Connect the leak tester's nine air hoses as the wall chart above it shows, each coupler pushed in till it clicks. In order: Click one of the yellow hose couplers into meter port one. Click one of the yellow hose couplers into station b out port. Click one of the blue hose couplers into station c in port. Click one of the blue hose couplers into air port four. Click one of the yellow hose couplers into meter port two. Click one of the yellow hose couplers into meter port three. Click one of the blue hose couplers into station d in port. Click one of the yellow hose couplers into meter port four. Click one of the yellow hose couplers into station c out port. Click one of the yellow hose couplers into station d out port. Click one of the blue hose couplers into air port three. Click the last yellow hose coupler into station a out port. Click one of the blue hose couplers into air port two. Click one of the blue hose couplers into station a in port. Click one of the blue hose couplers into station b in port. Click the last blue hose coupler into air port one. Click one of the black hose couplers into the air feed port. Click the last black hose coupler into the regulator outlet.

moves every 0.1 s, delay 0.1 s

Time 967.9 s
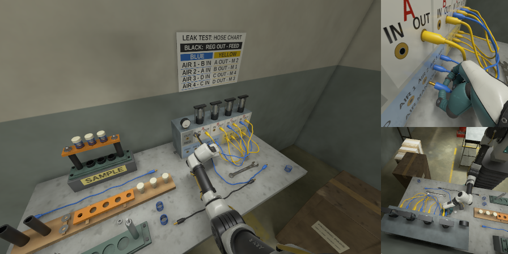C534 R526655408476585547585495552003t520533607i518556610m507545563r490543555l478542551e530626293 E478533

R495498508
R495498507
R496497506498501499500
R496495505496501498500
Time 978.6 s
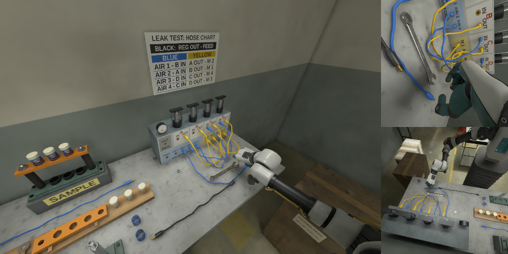C534 R573647380536584540426500567018t517524606i517570608m506543574r490540566l479539560e606600273 E478533

hold
hold
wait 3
R499499500
R498499501
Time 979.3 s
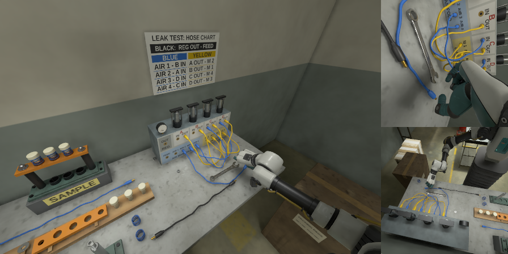C534 R574649379535584541424500565018t517524606i517570608m506543574r490540566l479539560e607599272 E478533

hold
hold
hold
R503505502503500498500
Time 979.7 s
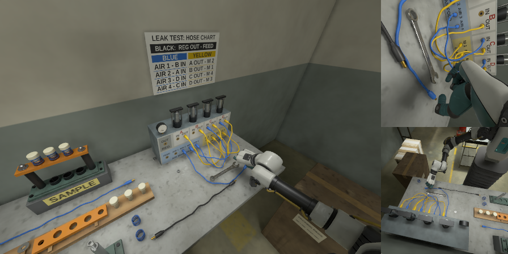C534 R574649380535584541424500565018t517524606i517570608m506543574r490540566l479539560e606600272 E478533

R508512505506500495500
R513519508508499492500
R515522510510499491500
R515524510509500493500
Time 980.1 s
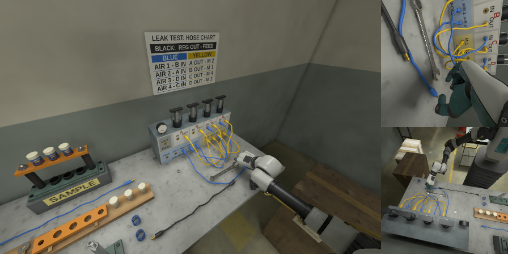C534 R577653382540579547424500565018t517524606i517570608m506543574r490540566l479539560e602606270 E478533

R512524509507500495500
R507518506
R502512503501500498500
R500505501
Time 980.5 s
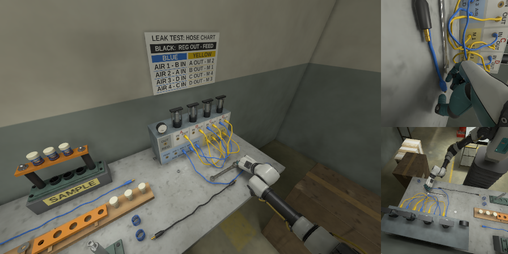C534 R583663386545571554424499565018t517524606i517570608m506543574r490540566l479539560e595616268 E478533

R499502499
hold
R500500499500500500500
hold
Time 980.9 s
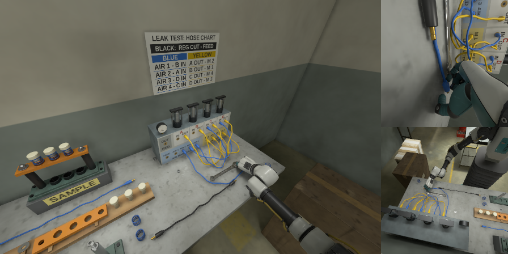C534 R583664387546571554424500565018t517524606i517570608m506543574r490540566l479539560e593617269 E478533

Rt500505500i500495500
hold
hold
Ri500495500
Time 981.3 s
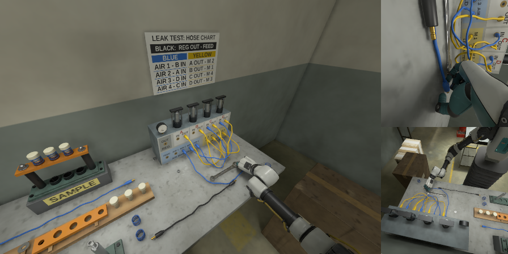C534 R583664387545571554424499565013t517527606i517567608m506543574r490540566l479539560e593617269 E478533

Ri501495500
Rt501502500i501495500
Rt501503500i501495500
Rt500504500i500495500
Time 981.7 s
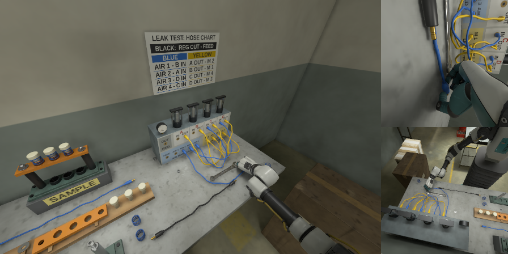C534 R583664387545571554424499565009t517529606i518563608m506543574r490540566l479539560e593617268 E478533

Ri501495500
Rt500503500
Rt501507496i502490495m500500499r500500499l500500499
Rt502517490i503482488m500500497r500500497l500500497
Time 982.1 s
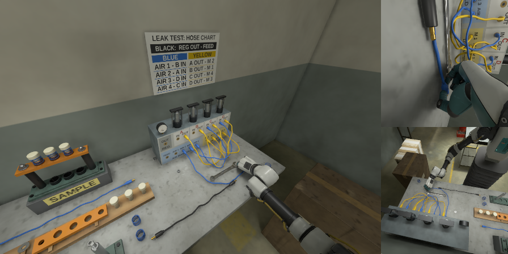C534 R583664387545571554424499565005t517532607i518560609m506543574r490540566l479539560e593617269 E478533

Rt503524484i505476481
Ri505477482m500500497r500500497l501500497
Rt504525483i505475481m500500497r500500497
Rm500500497r500500497l501501498
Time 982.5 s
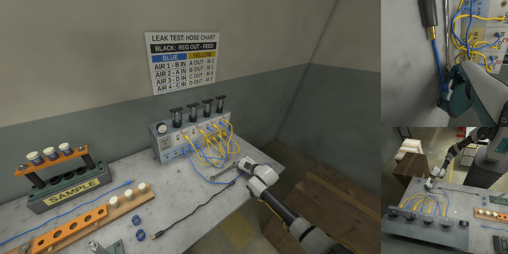C534 R583664387545571554424499565003t518533606i519560608m506543571r490540563l479539556e593617269 E478533

Rm500500497r500500497l500500498
hold
Rm500500497r500501497l500500498
hold
R500498499m500500497l500501498
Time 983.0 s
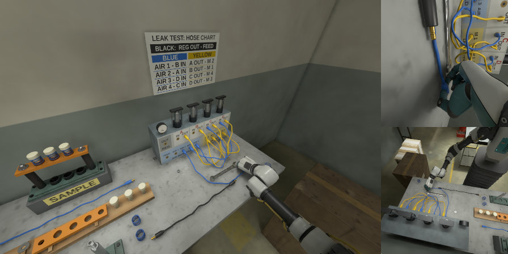C534 R583664387545571554424500565003t518534606i518560608m506543566r491540559l479540553e593617269 E478533

R499493499
R497485499m500501498r499501499l500501499
R494476499499499500500t501522485i505478484l500501499
R488467499498497499500t499518488i504482488m500501498r500501498l500501498
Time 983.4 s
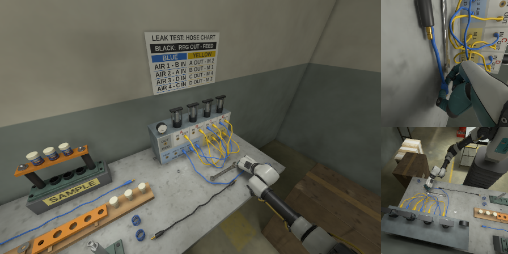C534 R583662386546571554424500565003t520534607i518559608m506544563r490541557l478541552e595615268 E478533

R481460499497496499500t498514492i503486492m500501498r500501498
R474453500496494499500t498512493i502487493m500501499l500501499
R471451500495492499500r499502500
R469450500494490498500t500514492i503486492m500500501l500500501
